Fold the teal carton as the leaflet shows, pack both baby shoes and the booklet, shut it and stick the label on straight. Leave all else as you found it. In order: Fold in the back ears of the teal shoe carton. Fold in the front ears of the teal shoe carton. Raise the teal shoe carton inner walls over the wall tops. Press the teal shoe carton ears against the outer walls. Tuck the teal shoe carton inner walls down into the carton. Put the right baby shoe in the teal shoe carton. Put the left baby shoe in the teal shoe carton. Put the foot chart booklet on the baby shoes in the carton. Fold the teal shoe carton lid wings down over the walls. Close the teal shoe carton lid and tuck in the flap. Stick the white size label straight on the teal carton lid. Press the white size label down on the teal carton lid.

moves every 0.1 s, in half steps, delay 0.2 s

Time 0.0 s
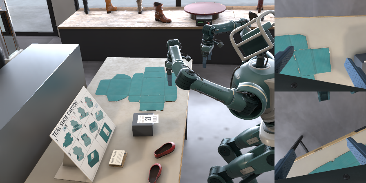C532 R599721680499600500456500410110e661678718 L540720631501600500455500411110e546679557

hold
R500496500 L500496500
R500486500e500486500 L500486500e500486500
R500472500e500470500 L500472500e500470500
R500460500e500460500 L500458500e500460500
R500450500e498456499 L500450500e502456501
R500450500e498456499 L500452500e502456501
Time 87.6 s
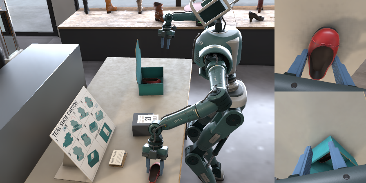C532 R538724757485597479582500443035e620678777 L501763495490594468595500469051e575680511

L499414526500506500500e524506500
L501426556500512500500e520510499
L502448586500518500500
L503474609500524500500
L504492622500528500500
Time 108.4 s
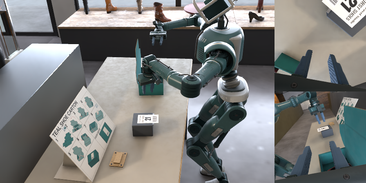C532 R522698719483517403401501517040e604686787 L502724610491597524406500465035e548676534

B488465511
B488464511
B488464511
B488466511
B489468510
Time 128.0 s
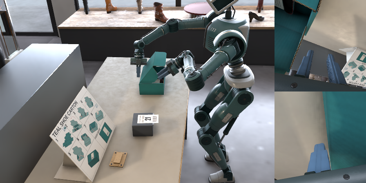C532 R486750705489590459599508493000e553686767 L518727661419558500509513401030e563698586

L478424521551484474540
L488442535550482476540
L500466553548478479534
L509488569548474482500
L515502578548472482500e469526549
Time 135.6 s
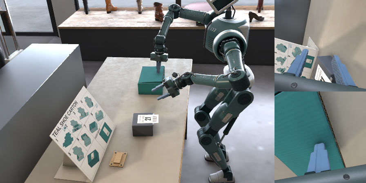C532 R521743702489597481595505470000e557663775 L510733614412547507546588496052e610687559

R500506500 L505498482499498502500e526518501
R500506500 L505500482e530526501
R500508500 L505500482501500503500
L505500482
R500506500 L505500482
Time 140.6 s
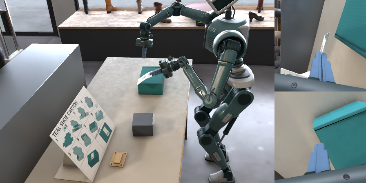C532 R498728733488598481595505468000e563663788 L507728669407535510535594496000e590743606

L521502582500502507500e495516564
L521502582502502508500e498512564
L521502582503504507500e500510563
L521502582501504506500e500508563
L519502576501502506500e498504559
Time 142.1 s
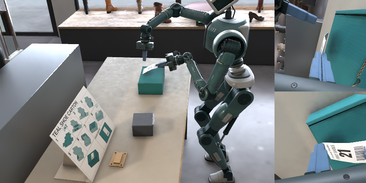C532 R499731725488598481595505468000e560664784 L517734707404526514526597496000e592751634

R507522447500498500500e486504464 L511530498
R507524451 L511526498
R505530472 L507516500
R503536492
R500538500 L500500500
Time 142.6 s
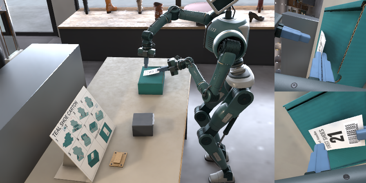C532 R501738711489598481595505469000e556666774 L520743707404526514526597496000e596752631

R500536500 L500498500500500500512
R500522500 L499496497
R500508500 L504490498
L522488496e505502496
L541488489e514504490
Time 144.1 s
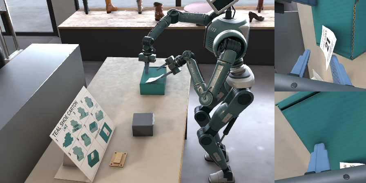C532 R501745710489598481595505469000e555671773 L520731673420558514548576455048e585741606

R545516494 L488492451477518484500
R517528497 L496498485
R503524499 L498502499498500499500
R500506500
R500486500
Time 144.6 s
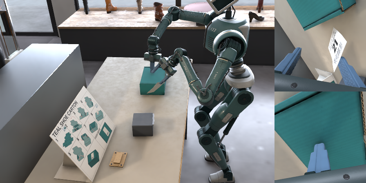C532 R510746708488598481595505469000e556668776 L515729657434574510547552428080e579729594

R506472499e505478503
R535476495e509470511
R561494493
R547516495
R517530497
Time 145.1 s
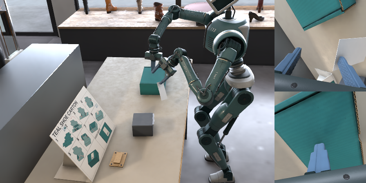C532 R514743708489598481595505469000e557665777 L515729657434574510547551428080e578729594

R503524499
L500500500
hold
hold
hold
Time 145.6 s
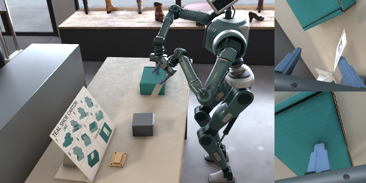C532 R520747707488597481595505469000e558666779 L515729657434574510547551428080e578729594

hold
hold
R500464507499500502540
R499430519497500501540e520464528
R500432543492500502540e532472553
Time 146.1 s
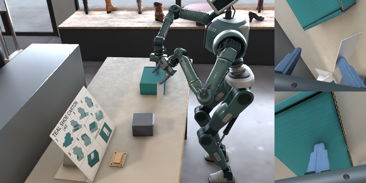C532 R520747707489598481595505469000e558666779 L515729657434574510547551428080e578729594

R501452566487500501540e545490579
R502466579484500502540e554502585
R504470580483500500540e559510584
R505470581483500500540e562514576
R504470583484500502540
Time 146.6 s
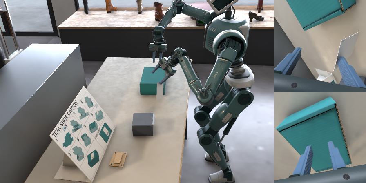C532 R520733718487596474595504468034e568661795 L515729657434574510547551428080e578729594

R503472582484498502540
R501474576486498500540
R502484547491500499536
hold
hold
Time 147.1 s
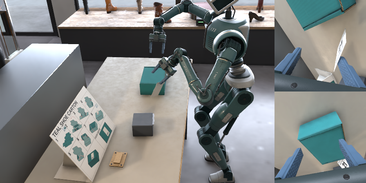C532 R522724743486590458595501469083e586666813 L515729657434574510547551428080e578729594

hold
hold
hold
hold
hold
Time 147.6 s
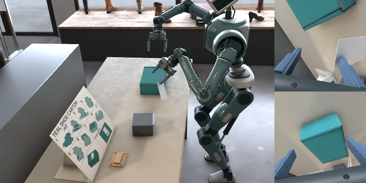C532 R522723745486589457595500469110e587666814 L515729657434574510547551428080e578729594

hold
hold
hold
hold
hold
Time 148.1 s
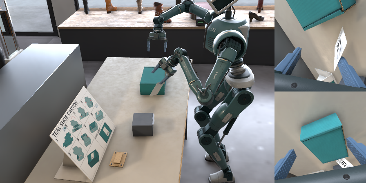C532 R522723744486589457595500469110e587666814 L515729657434574510547551428080e578729594

hold
hold
hold
hold
hold
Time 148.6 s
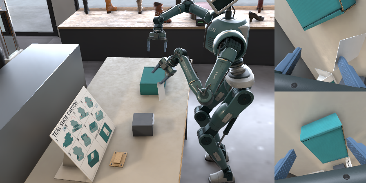C532 R522723744486589457595500469110e587666814 L515729657434574510547551428080e578729594

hold
hold
hold
hold
hold
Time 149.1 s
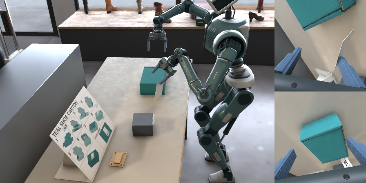C532 R522723744486589457595500469110e587666814 L515729657434574510547551428080e578729594

hold
hold
hold
hold
hold
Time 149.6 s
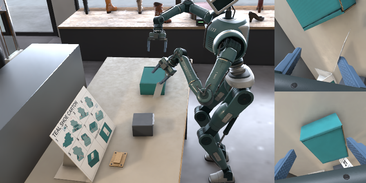C532 R522723744486589457595500469110e587666814 L515729657434574510547551428080e578729594

hold
hold
hold
hold
hold
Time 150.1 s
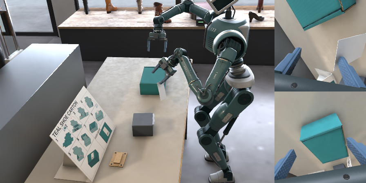C532 R522723744486589457595500469110e587666814 L515729657434574510547551428080e578729594

hold
hold
hold
hold
hold
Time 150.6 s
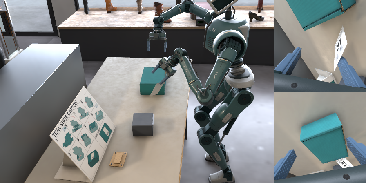C532 R522723744486589457595500469110e587666814 L515729657434574510547551428080e578729594

hold
hold
hold
hold
hold
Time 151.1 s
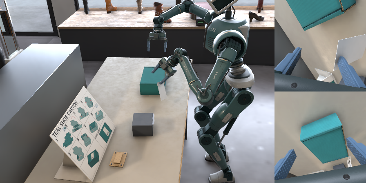C532 R522723744486589457595500469110e587666814 L515729657434574510547551428080e578729594

hold
hold
hold
hold
hold
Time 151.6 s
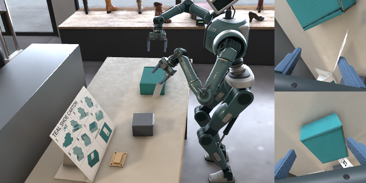C532 R522723744486589457595500469110e587666814 L515729657434574510547551428080e578729594

L502502497500500500487
L506506492500500500474
L507506490
L507506490500500500460
L506508492
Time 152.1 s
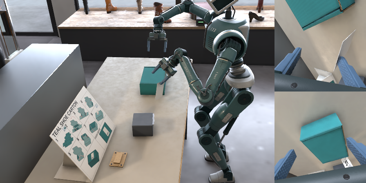C532 R522723745486589457595500469110e587666814 L516730656434574510547551428080e579729593

L506506492500500500460
L507506490500500500460
L507506490500500500460
L506506492500500500460
L506508492500500500460
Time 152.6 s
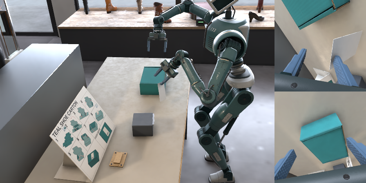C532 R522723744486589457595500469110e587666814 L518732654434574510547551428055e583729590

L507508490500500500463
L506506492
L503504495
hold
hold
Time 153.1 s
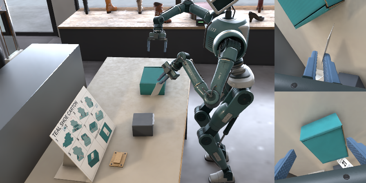C532 R522723744486589457595500469110e587666814 L519733651433574510547551428010e586729587

hold
hold
R487502491504500501460 L476476503512482515500
R475506483510500500460 L456454508523466530500
R470508480513500499460 L457448514527462535500
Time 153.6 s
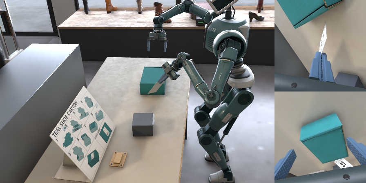C532 R522723744486589457595500469110e587666814 L519734651433574510547551428000e587729587

R470508480511502498460e460482463 L471452521527462535500
R470506480510502500460 L488458535530464535500
R469506479510500500460 L503466548530468535500
R470508480512500501460 L521482558527476531500e508538566
R471508478512500501460 L534498560525484524500e518534556
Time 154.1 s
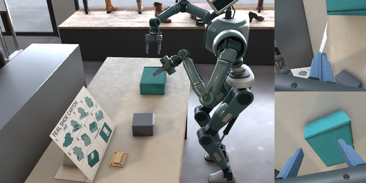C532 R515725740487593465595501468075e577663806 L511722655415552500547577457000e584738601

R471506478511500498460 L542506555521488519500e528530548
R470506480511502498460 L540510551519492515500e531526540
R470506480510502500465 L527514557515494513500e521522543
R475506480510500500500 L511516566512496511500e510518553
R483504489507500500500 L504516573509498508500e502512557
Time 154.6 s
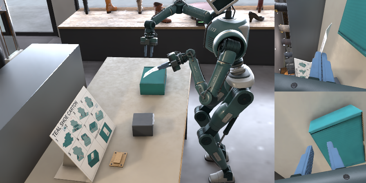C532 R506726734488596475595504468030e567661794 L519720670406532493533593486000e589747617

L504518573507498505500e499508558
L502518572e497504558
L502520572502500501500e498502557
L502520572e499500555
L501518566e500498550
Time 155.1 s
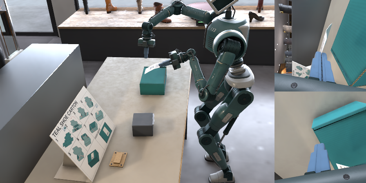C532 R502728731488598481595505468000e564661789 L522725691404526493526597496000e590750633

L502512540e499498530
hold
L500500500
hold
R499502497 L500502500
